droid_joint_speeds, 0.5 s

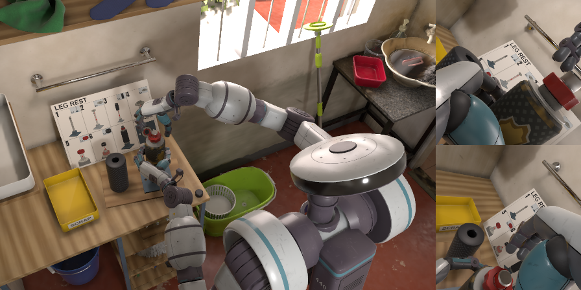R joints 77 15 -59 92 52 -79 22, 726 147 1128, 0 0 -100, 74 67 0, 80, tips 21 8 153, 30 108 155, 6 108 154. L joints 14 12 -15 110 -30 -35 125, 732 147 991, 82 -54 -16, -55 -83 -1, 69, tips 30 -11 153, 31 -99 155, 6 -100 154. Torso joints 548. Base. Camera -284 594 2348, 52 -39 -76, -52 -85 8

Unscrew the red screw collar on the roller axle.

[0.00, 0.00, 0.00, -0.01, 0.00, 0.01, -0.01, 0.33, 0.000, 0.000, 0.000, 0.000, 0.000, 0.000, 0.000, 0.000, 0.000, 0.00, 0.00, 0.00, 0.00, 0.00, 0.00, 0.00, 0.55, 0.000, 0.000, 0.000, 0.000, 0.000, 0.000, 0.000, 0.000, 0.000, 0.000, 0.000, 0.000, 0.000]
